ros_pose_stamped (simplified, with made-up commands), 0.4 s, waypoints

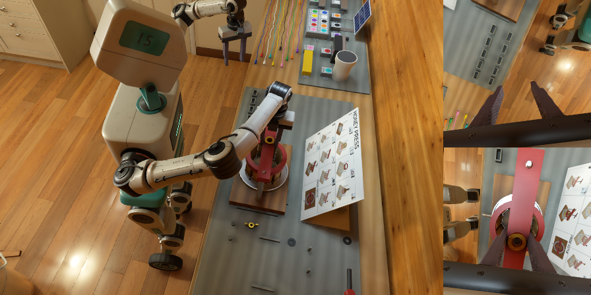R 483 19 252, 0 -1 -100, 99 -13 0, 44. L 321 410 319, 0 0 -100, -90 -43 0, 62. Base. Camera 365 -685 1178, -5 58 -81, 100 9 0
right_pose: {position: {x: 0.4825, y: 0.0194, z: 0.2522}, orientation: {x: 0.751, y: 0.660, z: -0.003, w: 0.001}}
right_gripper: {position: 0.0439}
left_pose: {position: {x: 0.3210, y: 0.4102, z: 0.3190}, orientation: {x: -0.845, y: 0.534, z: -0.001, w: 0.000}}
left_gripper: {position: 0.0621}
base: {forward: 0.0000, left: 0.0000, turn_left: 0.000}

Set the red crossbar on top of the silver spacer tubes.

right_pose: {position: {x: 0.4822, y: 0.0196, z: 0.2437}, orientation: {x: 0.751, y: 0.661, z: -0.003, w: 0.001}}
right_gripper: {position: 0.0336}
left_pose: {position: {x: 0.3206, y: 0.4102, z: 0.3191}, orientation: {x: -0.845, y: 0.534, z: -0.001, w: 0.000}}
